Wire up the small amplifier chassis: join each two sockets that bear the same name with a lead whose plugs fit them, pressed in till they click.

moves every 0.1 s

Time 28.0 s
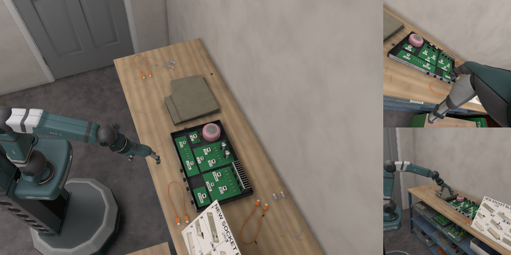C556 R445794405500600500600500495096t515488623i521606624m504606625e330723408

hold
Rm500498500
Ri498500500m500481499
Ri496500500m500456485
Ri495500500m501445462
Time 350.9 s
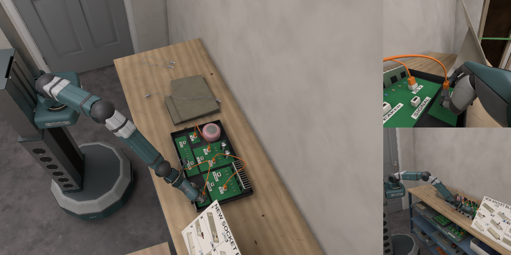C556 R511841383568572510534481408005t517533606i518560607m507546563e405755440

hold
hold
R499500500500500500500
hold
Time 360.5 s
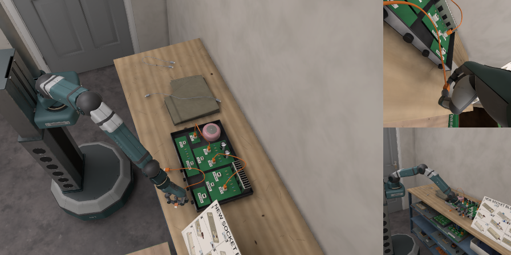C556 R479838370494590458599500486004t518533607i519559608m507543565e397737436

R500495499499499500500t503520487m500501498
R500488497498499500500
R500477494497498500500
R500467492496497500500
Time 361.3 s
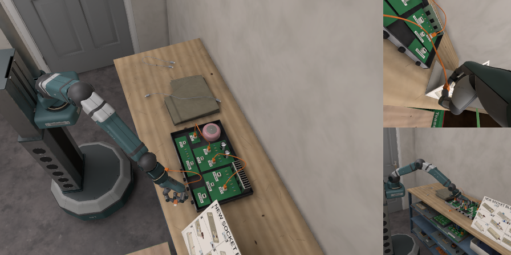C556 R479812363497584447600499493004t518533607i519559608m507544563e391724439

R500447486493496501500
R500447486493496501500
R500448486492496500500
R500449486492497500500
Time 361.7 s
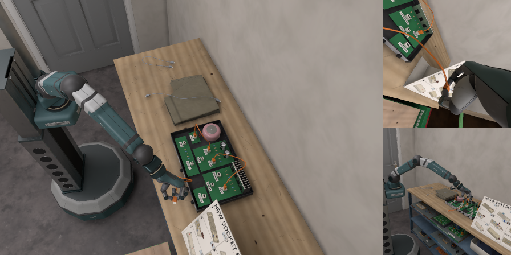C556 R480789357500578437600499499004t518533607i519559608m507544563e387717441

R500456488494497500500
R501466491496498500500
R502480495499500499500
R504495500503503498500
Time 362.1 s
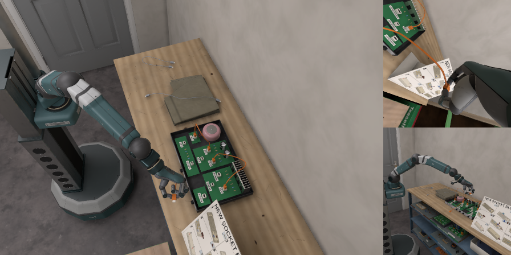C556 R480774353502574433600499502004t518533607i519559608m507544563e385714441

R507514506509505497500
R509528512513508496500
R511538516516511494500
R513543518518513494500
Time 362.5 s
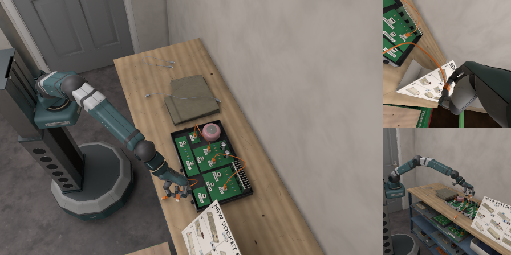C556 R484785358500585447599493489004t518533607i519559608m507544563e388719440

R514546519519513494500
R514547519519514494500
R513543518518515493500
R512539516516515492500
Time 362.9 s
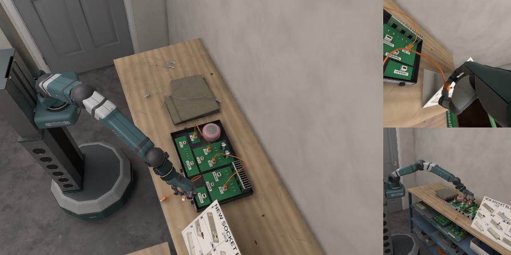C556 R489805367499596472594491466004t518533607i519559608m507544563e394729439

R511530513513515490500
R510522510511514489500
R508516508509512489500
R507515507508511489500
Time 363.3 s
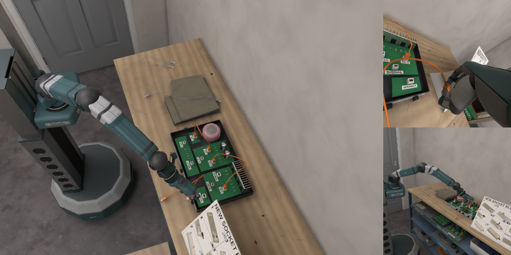C556 R494815372510599488582485445004t518533607i519559608m507544563e397734439

R507514506508511489500
R507514506508511489500
R507514506508510489500
R507514506508510489500
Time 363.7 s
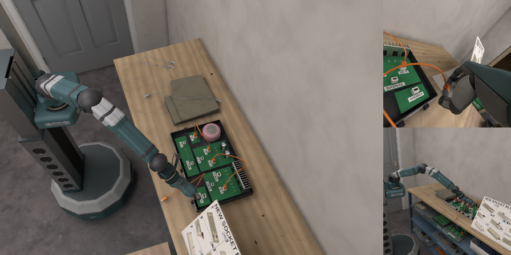C556 R498821374525597497569480431004t518533607i519559608m507544563e398736439

R507515506508510489500
R507514506509510488500
R506515506509510488500
R506515506509509489500
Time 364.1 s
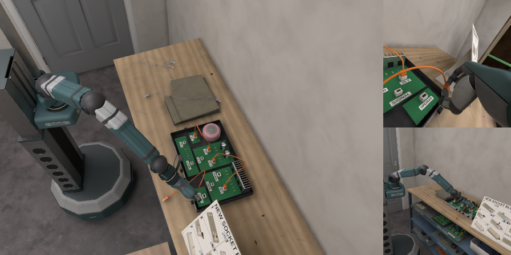C556 R501828377541591504554479418004t518533607i519559608m507544563e400740439

R507515506509509489500
R507515507509509488500
R507515507509509488500
R506514506509508490500
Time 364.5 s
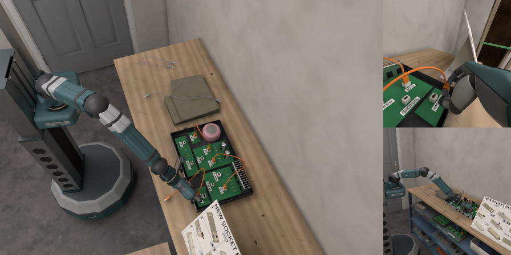C556 R505834380557581510539483410004t518533607i519559608m507544563e402745439

R504510504507506492500
R503507502504503495500
hold
R500501500501501499500
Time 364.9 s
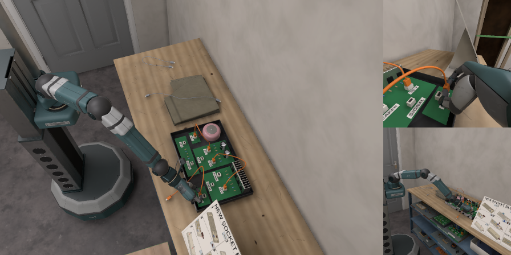C556 R507837382564576512533487406004t518533607i519559608m507544563e403748439

hold
R499500500500500500500
hold
hold
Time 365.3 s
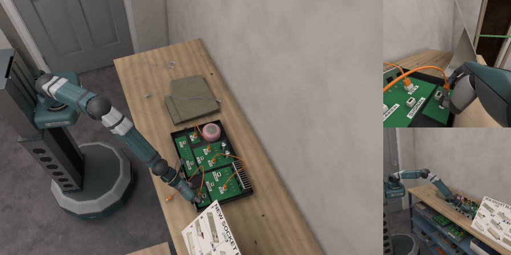C556 R506837382565575512532487406004t518533607i519559608m507544563e403748439

hold
hold
hold
hold
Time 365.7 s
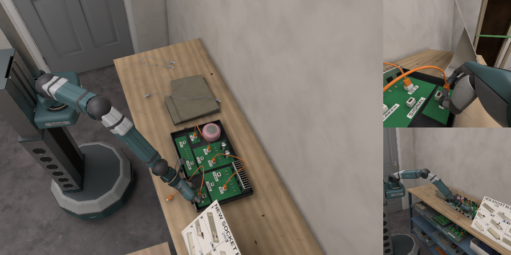C556 R506837382565575512532487406004t518533607i519559608m507544563e403748439

hold
hold
hold
hold
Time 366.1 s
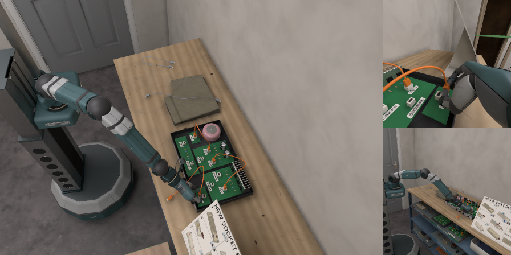C556 R506837382565575512532487406004t518533607i519559608m507544563e403748439

Rt502520487i504481489m500501500
hold
hold
hold
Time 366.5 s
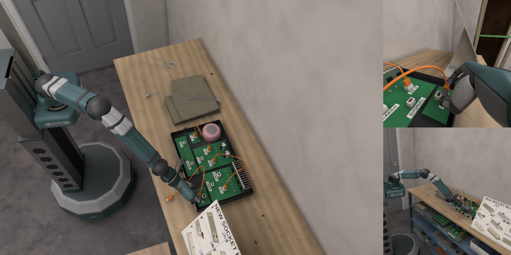C556 R506837382565575512532487406005t517533607i518559608m507545563e403748439

hold
hold
R503500501t502523484i505479485
R507501503499499500500t503525481i506476482
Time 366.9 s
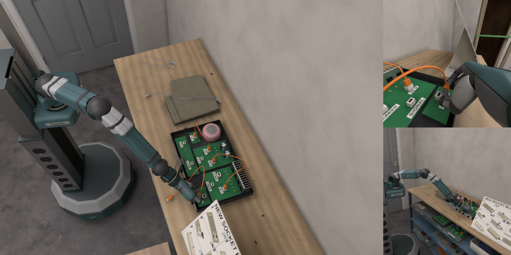C556 R507837382565575512532487406005t517533607i518559608m507545563e403749439

R511503504499498500500t503528479i506474480
R513503504499498500500t504528479
R510504503
R505505502
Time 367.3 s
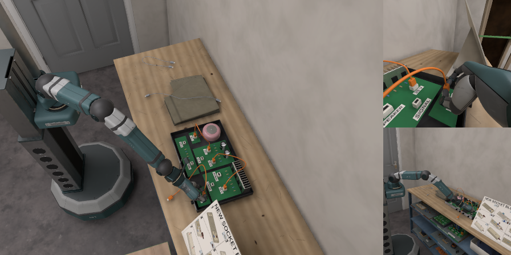C556 R511838383564576513535486407004t517533607i519560609m507545563e405753440

R502503501500500499500
hold
hold
hold
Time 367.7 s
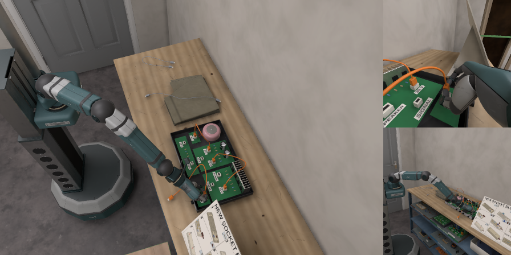C556 R512839383565575513535486407004t517534607i519560609m507545563e405754440

hold
hold
hold
hold
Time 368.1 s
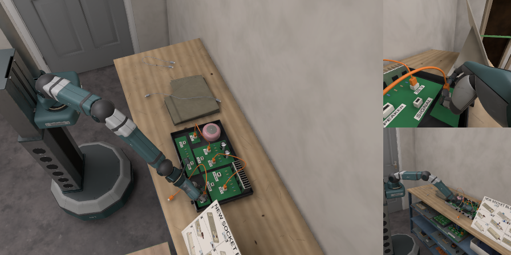C556 R512839383565575513535486407004t517534607i519560609m507545563e405754440

hold
hold
hold
hold
